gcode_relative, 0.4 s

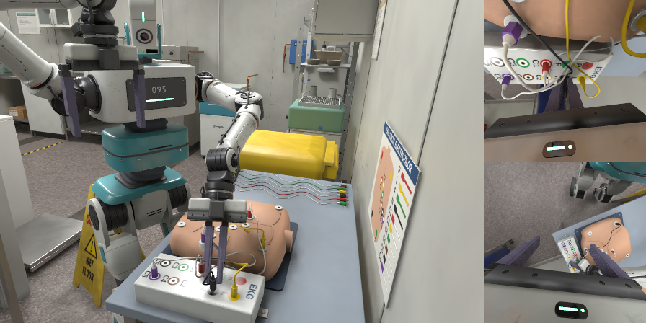R 370 -239 373, 0 0 -100, 0 100 0, 128. L 621 -150 79, 41 -40 -82, 70 71 0, 14. Base. Camera 1048 -482 538, -68 65 -34, 68 73 3

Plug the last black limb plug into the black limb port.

T2 G91 G1 X-1.1 Y3.8 Z-14.9 A1.2 B0.6 C0.3 S0.4
